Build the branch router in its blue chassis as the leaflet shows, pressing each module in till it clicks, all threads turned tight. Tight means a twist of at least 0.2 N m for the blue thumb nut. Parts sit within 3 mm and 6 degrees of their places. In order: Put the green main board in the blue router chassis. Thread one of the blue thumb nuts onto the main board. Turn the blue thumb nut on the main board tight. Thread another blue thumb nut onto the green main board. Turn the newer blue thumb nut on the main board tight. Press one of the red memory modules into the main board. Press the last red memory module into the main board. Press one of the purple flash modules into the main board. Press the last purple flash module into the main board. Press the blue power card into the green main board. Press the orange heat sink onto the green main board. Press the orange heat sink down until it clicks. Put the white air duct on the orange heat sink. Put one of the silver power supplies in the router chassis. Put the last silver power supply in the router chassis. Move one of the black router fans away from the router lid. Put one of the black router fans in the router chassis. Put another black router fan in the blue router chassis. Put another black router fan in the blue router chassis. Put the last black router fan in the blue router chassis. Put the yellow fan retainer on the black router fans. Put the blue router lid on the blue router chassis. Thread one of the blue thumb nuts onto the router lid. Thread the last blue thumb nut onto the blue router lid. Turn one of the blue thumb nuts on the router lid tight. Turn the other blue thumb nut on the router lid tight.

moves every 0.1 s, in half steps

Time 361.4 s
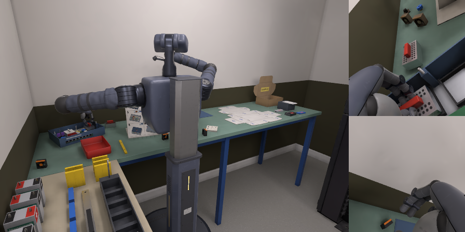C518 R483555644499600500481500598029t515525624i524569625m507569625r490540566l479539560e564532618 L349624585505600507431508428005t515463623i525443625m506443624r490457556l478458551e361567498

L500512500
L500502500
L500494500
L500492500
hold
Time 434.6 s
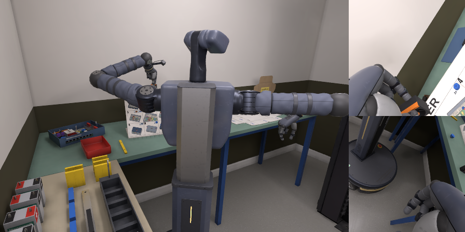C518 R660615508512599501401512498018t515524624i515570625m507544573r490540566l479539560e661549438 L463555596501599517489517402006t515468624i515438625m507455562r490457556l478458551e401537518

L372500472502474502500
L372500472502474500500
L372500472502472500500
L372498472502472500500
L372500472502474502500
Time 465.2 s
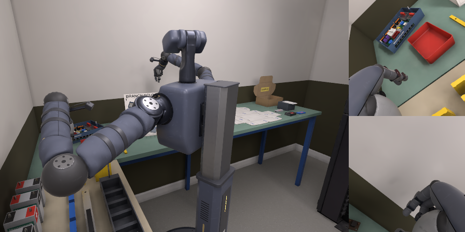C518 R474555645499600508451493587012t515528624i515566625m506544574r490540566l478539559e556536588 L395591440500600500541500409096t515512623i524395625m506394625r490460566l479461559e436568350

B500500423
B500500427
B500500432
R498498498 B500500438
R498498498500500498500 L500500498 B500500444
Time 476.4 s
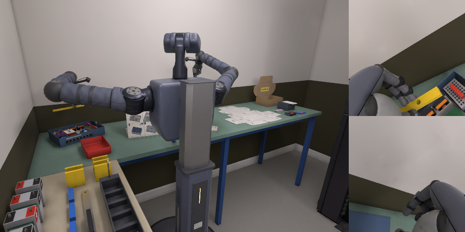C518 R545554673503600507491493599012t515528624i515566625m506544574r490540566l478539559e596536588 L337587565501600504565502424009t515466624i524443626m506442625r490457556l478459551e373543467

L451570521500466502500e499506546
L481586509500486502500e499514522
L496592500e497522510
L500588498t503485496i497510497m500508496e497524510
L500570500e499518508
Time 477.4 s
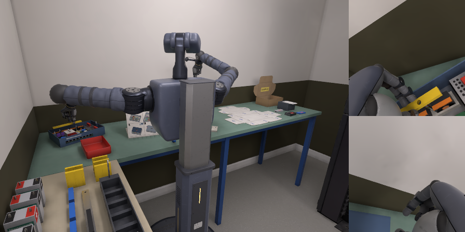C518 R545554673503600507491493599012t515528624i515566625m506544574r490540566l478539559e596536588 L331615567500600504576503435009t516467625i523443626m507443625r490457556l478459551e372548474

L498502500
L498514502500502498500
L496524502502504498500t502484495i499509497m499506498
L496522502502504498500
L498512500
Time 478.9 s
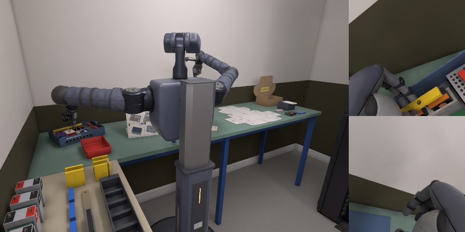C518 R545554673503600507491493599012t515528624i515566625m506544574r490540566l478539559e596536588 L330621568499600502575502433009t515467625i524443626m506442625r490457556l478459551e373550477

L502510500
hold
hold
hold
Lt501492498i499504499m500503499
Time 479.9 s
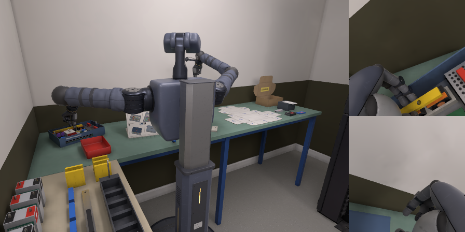C518 R545554673503600507491493599012t515528624i515566625m506544574r490540566l478539559e596536588 L330622568499600501575502433015t515470625i524440626m506440626r490457556l478459551e373551477

Lt500501499i500495499r500504503l501503503
Lt500499499i500497499r500501505l501502505
Li500500499m500498500r500501503
Lm500498500r500499505
L498490500l500499503
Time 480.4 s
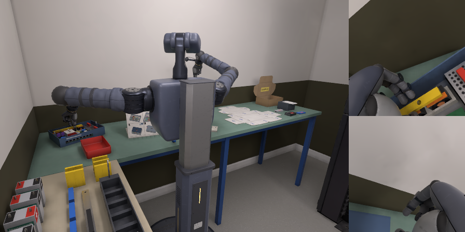C518 R545554673503600507491493599012t515528624i515566625m506544574r490540566l478539559e596536588 L330622568499600501575502433019t515471624i524436625m506437625r490459561l479461556e373551477

L500468500r500499503
L500452500r500500502l500500502
L500452500m500501500l500500501
L500468498r500501501l500500501
Lr500501501l500500501
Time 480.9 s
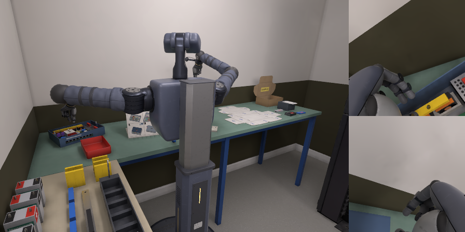C518 R545554673503600507491493599012t515528624i515566625m506544574r490540566l478539559e596536588 L330612568499600501575502433019t515471624i524436625m506436625r490459565l478460559e372548475

L500498500
hold
hold
Rt500498500i500502500m500500501
Rt499490502i500512502m499501512
Rt499477502i501525502m498510532
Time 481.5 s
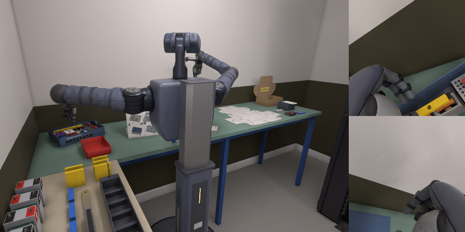C518 R545554673503600507491493599021t515522626i515574627m506543581r490540566l478539559e596536588 L330612568499600501575502433019t515471624i524436625m506436625r490460566l478461559e372548475

Rt500467499i504532499m498538546
Rt501470497i508527497m498559538
Rm502547519
Rt500491498m502530503
hold
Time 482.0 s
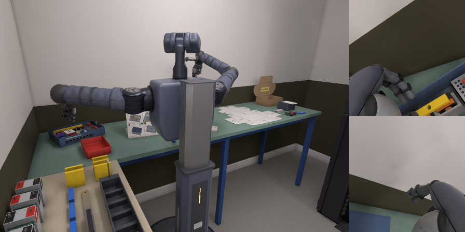C518 R545554673503600507491493599096t515488623i523605624m506603626r490540566l478539559e596536588 L330612568499600501575502433019t515471624i524436625m506436625r490460566l478461559e372548475

hold
R502528502500496500500t500508501i500489501m500489500
R502562506498490500500t500512501i500486501
R503600510496484500500t500513501i500487500m500488500
R505622514496480502500t500513500i500489500m500488500
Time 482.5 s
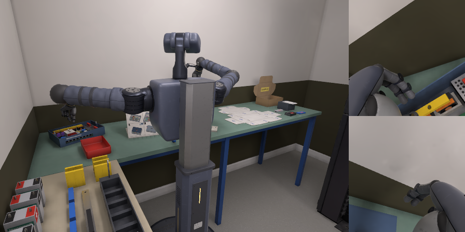C518 R545570675503600506482495598076t515500624i523591625m506593625r490540566l478539559e598541588 L330612568499600501575502433019t515471624i524436625m506436625r490460566l478461559e372548475

R505634514496478502500t500513500i500488500m500488500e518546495
R505634512496478502500t500513500i500488500m500488500e512542497
R503634512496476500500t500512500i500489500m501488500e502544502 Le500496504
R503632512496478502500t500511500i500488500m501488500e496544506
R503624512496480502500t500510500i500495500m500489500
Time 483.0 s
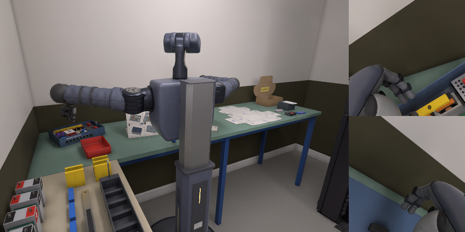C518 R546606678501600502462499593039t515519624i523572626m507573625r490540566l478539559e600553588 L330612568499600501575502433019t515471624i524436625m506436625r490460566l478461559e373548475

R503612512498482502500t500508500i500495500m500495500
R501584508498486502500t500502500i500497500m500497500
R502554504498490500500t500503500
R500524502t500503499i500498499m500497499r500500499
R500508500t500502500i500499500m500499500r500501500
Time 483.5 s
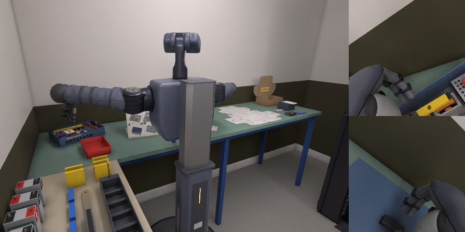C518 R546622680500600500453500588027t515526624i523568625m506568625r490540566l478539559e596561590 L330612568499600501575502433019t515471624i524436625m506436625r490460566l478461559e373548475

hold
hold
R500522500
R498544502502500502500
R498550502
R500540502
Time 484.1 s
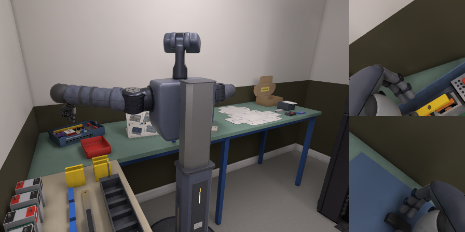C518 R546630680500600501453499588028t515525624i523568626m507568625r490541566l478539559e595565590 L330612568499600501575502433019t515471624i524436625m506436625r490460566l478461559e373548475

R500522500
hold
hold
hold
R500500500
Rt500505500i500495500m500495500
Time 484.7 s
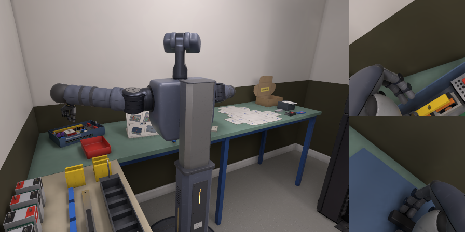C518 R546633680499600501453499588027t515525624i523568626m507568625r490541566l478539559e594566590 L330612568499600501575502433019t515471624i524436625m506436625r490460566l478461559e373548475

hold
Ri500494500m500495500
Rt500504500i500494500m500495500
Rt500504500i500494500m500495500
Rt500504500i500499500m500494500
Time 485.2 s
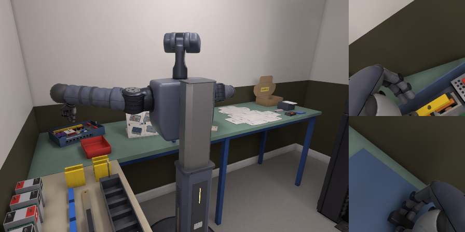C518 R546632680499600501453499588014t515532625i524560626m507561626r490541566l478539559e594566590 L330612568499600501575502433019t515471624i524436625m506436625r490460566l478461559e373548475

Rt500501499i500498499m500499499
Rt500507498i499495498m499497498r500500499
Rt501513495i499491497m499494496r500500497l501500497
Rt501517494i499490497m499492496
R500488500i499491497r500500497
R500468500m500493497r500500497l500500498
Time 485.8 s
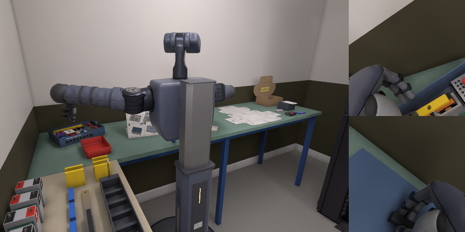C518 R546632680500600500453500588011t515533624i524559625m506560625r490541563l479539556e594566590 L330612568499600501575502433019t515471624i524436625m506436625r490460566l478461559e373548475

R500440500500500500500l500500498e510470499
R498412500r500500497l500501498e512460497
R498404498e510462499
R500412498r500500497l500501498
R500430500
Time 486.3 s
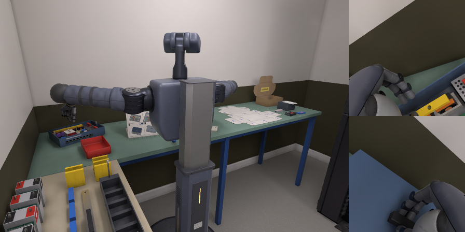C518 R546611680500600500454499589011t515533624i524559625m506560625r490540559l479541553e597558590 L330612568499600501575502433019t515471624i524436625m506436625r490460566l478461559e373548475

R500450500
R500470500t502516495r499501498l500501498
hold
R500494498
Ri498491497r500502499
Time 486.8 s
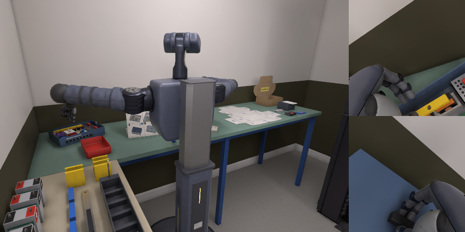C518 R546606680500600500453500588011t515533624i524559625m506560625r490541556l478542551e597555590 L330612568499600501575502433019t515471624i524436625m506436625r490460566l478461559e373548475

hold
hold
R500470500 L520488495500506500500
R500438500 L545474491500514500500
R498410498 L571458487500522500500
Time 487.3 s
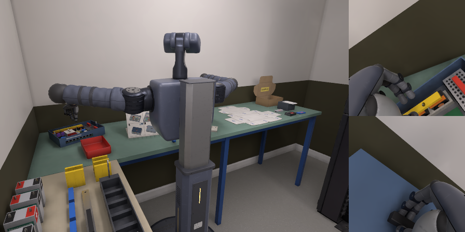C518 R546598681500600500453500589011t515533624i524559625m506560625r490543556l478542551e597554590 L336609567499600501570502429019t515471624i524436625m506436625r490460566l478461559e372547472

R498400494e496462500 L591448484500528498500
R495396492500502500500e494458500 L603440483498532498500
R489400487e492460499 L605440483498534500500
R472412474500506498500 L605442485498534500500
R455426457500510498500 L605442485498532498500
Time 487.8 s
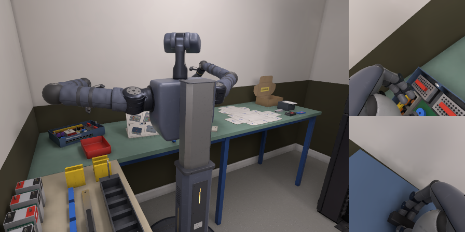C518 R542573676500600500457500590011t515533624i524559625m506560625r490543556l478542551e596544590 L364593563499600501546501411019t515471624i524436625m506436625r490460566l478461559e373545461

R440448442500512498500 L605440483498532498500
R434466434500514500500 L603442483498532498500e503486488
R430474429500516500500 L595446484498530498500e502484494
R430476429500516498500 L581454487498526498500e502484500
R428474431500516498500 L561466490500520498500e502488500
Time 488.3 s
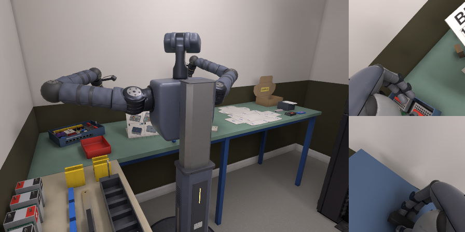C518 R524564658502600501469499595011t515533624i524559625m506560625r490543556l478542551e595539589 L388579560499600500522500402019t515471624i524436625m506436625r490460566l478461559e374542458

R428474431500516498500 L539478493500514498500
R428474429500514498500e465470510 L518488497
R428472429500514500500e459464509 L506496498
R430474431500516500500t503516495 L502500500500500500500
R430474431500516498500
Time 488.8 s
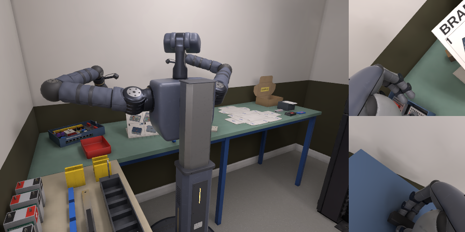C518 R506558639503600502483499599011t515533624i524559626m506560625r490543556l478542551e586531591 L392577559500600500517500401019t515471624i524436625m506436625r490460566l478461559e374541458

R430474431500514498500
R434476436500514498500 L498500498
R447480446500512500500e448470503
R462484461500508500500e462476500
R481490481e480486499
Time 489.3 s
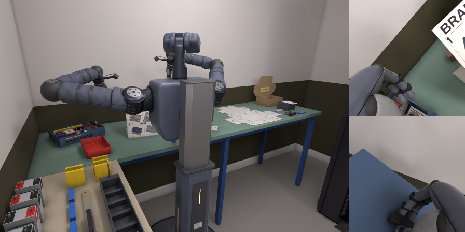C518 R491553625504600502493498600011t516533624i524559626m506559625r490543556l478542551e571524593 L392578559500600500517500401019t515471624i524436625m506436625r490460566l478461559e374541458

hold
R502498500
hold
hold
hold
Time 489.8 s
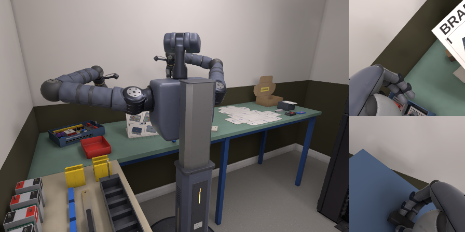C518 R491553625504600502494499600011t516533624i524559626m506559625r490543556l478542551e570523593 L392578559500600500517500401019t515471624i524436625m506436625r490460566l478461559e374541458

R500496498 L500498498
hold
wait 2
B500500502
B500500510
B500500521
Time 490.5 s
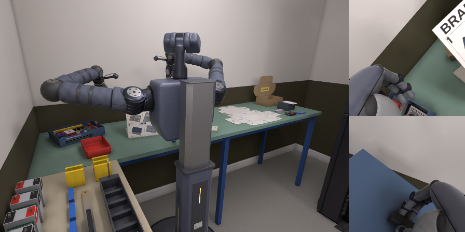C518 R490553625504600502493499600011t516533624i524559626m506559625r490543556l478542551e569523593 L392577558500600500518500402019t515471624i524436625m506436625r490460566l478461559e374541457

R498496496 L498500496 B500500532
R496496496 B500500542
R496496496 B500500551
R496498498 B500500559
R498498498 L498498498 B500500565
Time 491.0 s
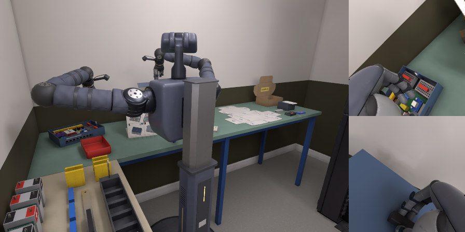C518 R466553619504600502476499597011t516533624i524559626m506559625r490543556l478542551e549523601 L380577537500600500534500406019t515471624i524436625m506436625r490460566l478461559e380541434

B500500571
L500500496 B500500576
B500500579
B500500580
R500496498 B500500580
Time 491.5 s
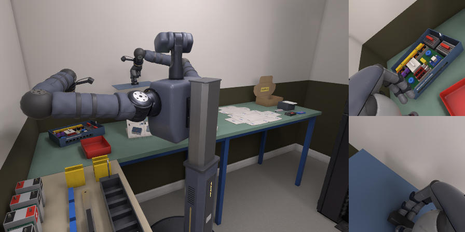C518 R428553600503600503450499587011t516533624i524559626m506559625r490543556l478542551e513523606 L369577497500600500559500419019t515471624i524436625m506436625r490460566l478461559e397541398

B500500579
B500500576
Rt501516495i498490497m500494498 B500500571
B500500565
B500500558
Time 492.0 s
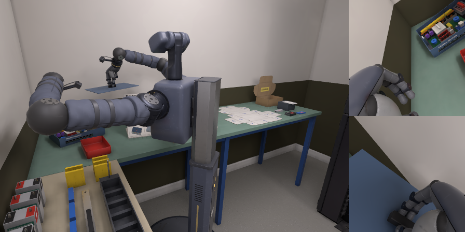C518 R398553572502600504428499570011t515533624i524559626m507560625r490543556l478542551e478523601 L369578456500600500579500438019t515471624i524436625m506436625r490460566l478461559e423541370

R504498502 L502498502 B500500549
B500500540
B500500530
L500498502 B500500520
R502498502 B500500509
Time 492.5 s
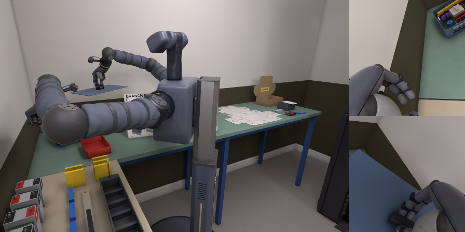C518 R386553555501600504419499559011t515533624i523559626m507560626r490543556l478542551e461523595 L373577437500600500587500450019t515471624i524436625m506436625r490460566l478461559e439541358

R504498504 L500500504
L502500504
hold
R500496498
hold
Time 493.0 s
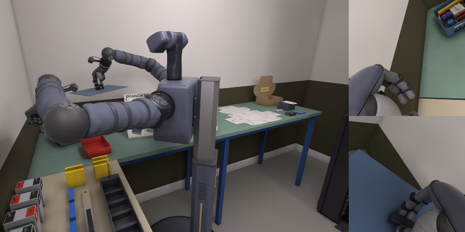C518 R386553556501600504419499559011t515533624i523559626m507560626r490543556l478542551e461523595 L373577437500600500587500450019t515471624i524436625m506436625r490460566l478461559e439541358

hold
hold
R489488487500502500500t503516495i498490496m499493497
R474478470500506500500
R457482447502510500500
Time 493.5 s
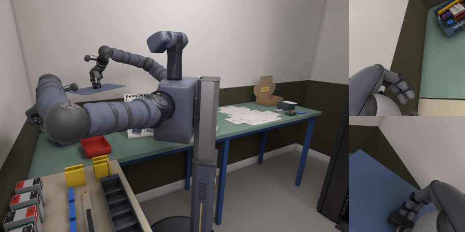C518 R382551552501600504421499561011t515533624i523559626m507560625r490543556l478542551e458521592 L373577437500600500587500450019t515471624i524436625m506436625r490460566l478461559e439541358

R446492430502512500500
R443498424502512500500
R445502428502512500500e447490414
R458522441500510500500e458500431
R473544456500508502500
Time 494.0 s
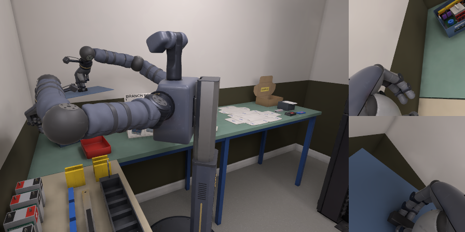C518 R369554533503600505428499569011t515533624i523559626m507560625r490543556l478542551e444519571 L373577437500600500587500450019t515471624i524436625m506436625r490460566l478461559e439541358

R487566477
R496578494
R500582502
R502582502e493536514
R502584500e493536512
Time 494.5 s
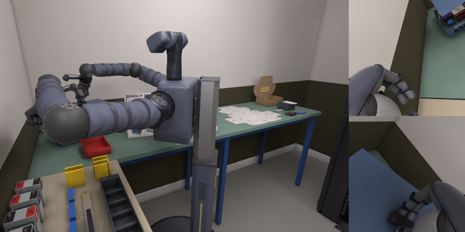C518 R368576532502600505428498570011t515533624i523559626m507560625r490543556l478542551e440529571 L373577437500600500587500450019t515471624i524436625m506436625r490460566l478461559e439541358

R502582498e491536507
R502582498e492538505
R500582500e492540503
R502582500e492540501
R502578500e492538499
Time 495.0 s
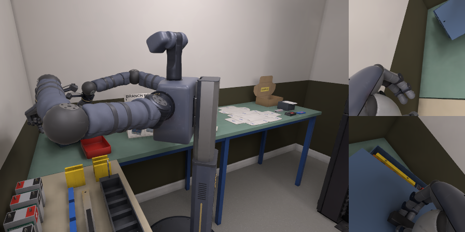C518 R368599531502600505428498570011t515533624i523559626m507560625r490543556l478542551e437540573 L373577437500600500587500450019t515471624i524436625m506436625r490460566l478461559e439541358

R502562500
R502542500
R500520500
hold
hold
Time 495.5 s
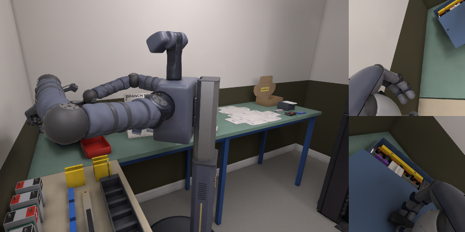C518 R368607531502600505428498570011t515533624i523559626m507560625r490543556l478542551e437545573 L373577437500600500587500450019t515471624i524436625m506436625r490460566l478461559e439541358

hold
hold
hold
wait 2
R485496517
R468496534
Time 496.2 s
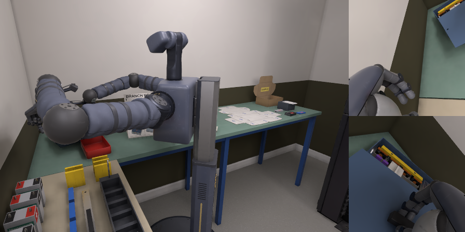C518 R367607532502600505428498570011t515533624i523559626m507559625r490543556l478542551e437545573 L373577437500600500587500450019t515471624i524436625m506436625r490460566l478461559e439541358

R457498545
R453500547502498500500
R453498547
R455498545e495502492
R455498547500498500500e493504489
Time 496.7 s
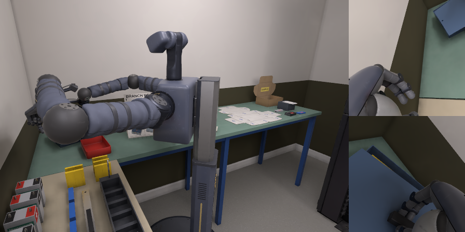C518 R354607545503600506428498569011t515533624i523559626m507559625r490543556l478542551e436547572 L373577437500600500587500450019t515471624i524436625m506436625r490460566l478461559e439541358

R453498547e491506485
R453500547
R455500545
R468510532
R481518519
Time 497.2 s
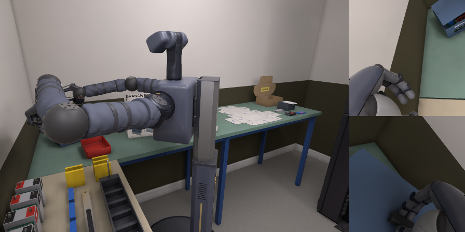C518 R342609557503600506427498569011t515533624i523559626m507559625r490543556l478542551e434551568 L373577437500600500587500450019t515471624i524436625m506436625r490460566l478461559e439541358

R491512507
R500502502502500500500
R502496500
hold
hold
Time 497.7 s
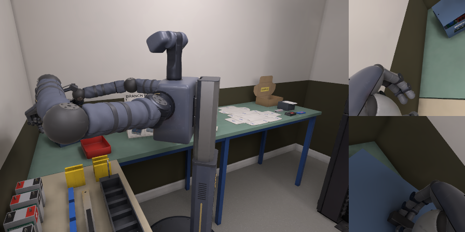C518 R341610558503600507427498568011t515533624i523559626m507559625r490543556l478542551e433552566 L373577437500600500587500450019t515471624i524436625m506436625r490460566l478461559e439541358

R500502500500498502500
R500506498
R502508500
R502506500
R502502500500498500500
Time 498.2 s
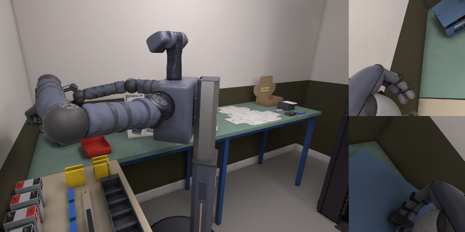C518 R341613558502600507426497568011t515533624i523559626m506559625r490543556l478542551e434553567 L373577437500600500587500450019t515471624i524436625m506436625r490460566l478461559e439541358

R502498500500496500500
R500496500
R498496498t501516495i499491497
R498498496500504500500
R500498498500508500500
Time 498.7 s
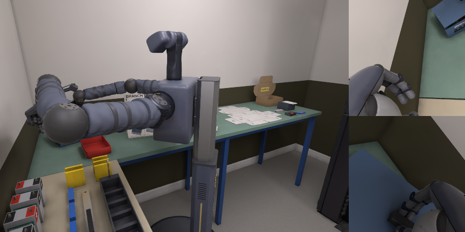C518 R341613557502600507426497567011t515533624i523559626m507560625r490543556l478542551e433554566 L373577437500600500587500450019t515471624i524436625m506436625r490460566l478461559e439541358

R504496502
R504496502
R502498502500498500500
R500500500500496500500
R500502500498498502500
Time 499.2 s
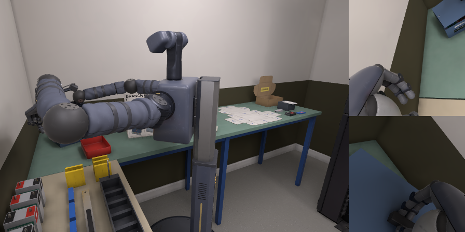C518 R341613558502600507427497568011t515533624i524559626m507560625r490543556l478542551e433554566 L373577437500600500587500450019t515471624i524436625m506436625r490460566l478461559e439541358

R502504500496500504500
R502504502496500506500
R502504502496500506500
R504500500
R504498498498500500500
